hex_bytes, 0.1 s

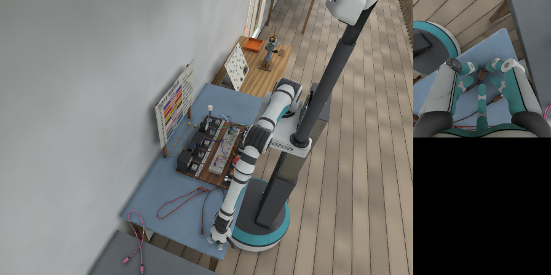R 123 1367 478, 0 100 -1, -96 0 28, 40, tips 0 -27 147, 26 -9 147, 16 22 146, -17 24 147, -26 -9 147. Base. Camera 2196, 3 76 65, 100 -4 0

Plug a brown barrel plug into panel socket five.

800808775800800800C26800800800800800800800800800800800800800800800800800800
